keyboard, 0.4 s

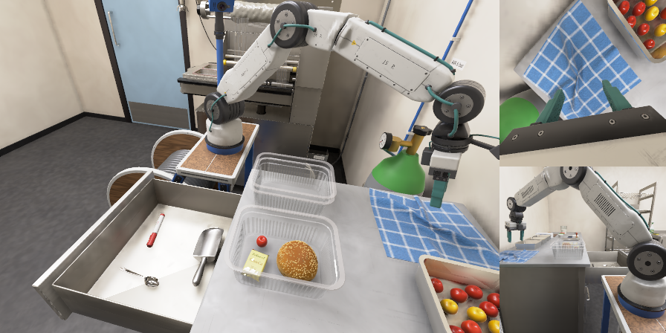R 481 359 439, 19 97 -17, -67 0 -74, 71. Camera 655, 3 56 83, 100 -5 0

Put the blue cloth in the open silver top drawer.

> d16 f73 s8
